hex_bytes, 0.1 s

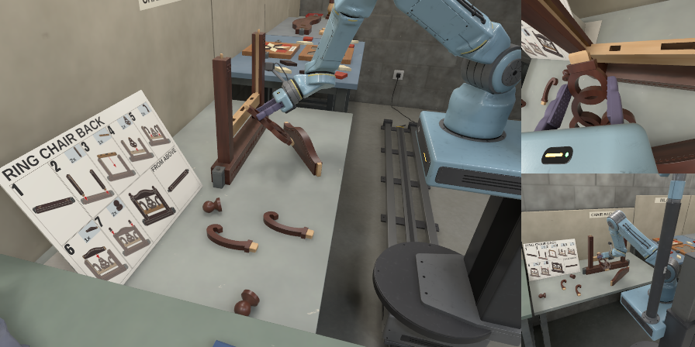R 4 395 971, -85 50 -14, -6 17 98, 55. Base. Camera 573, 1 53 85, 100 -1 0

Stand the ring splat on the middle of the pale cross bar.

8BF8897CF7C393E7EB5DE800800800
